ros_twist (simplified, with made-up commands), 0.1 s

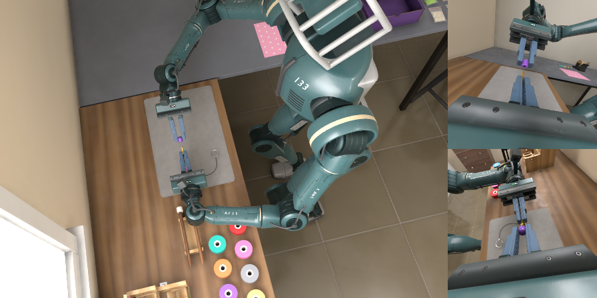R 484 -5 129, 3 81 -59, 100 -3 1, 15. L 485 48 99, -2 -100 -3, -100 2 -1, 3. Base. Camera 442 662 1444, -6 -41 -91, -97 24 -4

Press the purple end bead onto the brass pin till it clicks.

right_twist: {linear: {x: 0.003, y: 0.035, z: -0.018}, angular: {x: 0.00, y: 0.00, z: 0.00}}
right_gripper: {position: 0.000}
left_twist: {linear: {x: 0.000, y: 0.000, z: 0.000}, angular: {x: 0.00, y: 0.00, z: 0.00}}
left_gripper: {position: 0.000}
cmd_vel: {linear: {x: 0.000, y: 0.000}, angular: {z: 0.00}}
